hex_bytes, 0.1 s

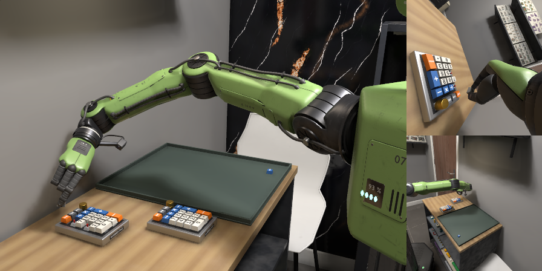R -311 420 832, -44 85 -30, 19 -24 -95, 3, tips 15 34 124, 16 60 125, 7 44 66, -10 42 59. Base. Camera 500, 0 31 95, 100 -1 0

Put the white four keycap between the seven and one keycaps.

83B81D7E67F7822726FFF800800800800800800800800800800800800800800800
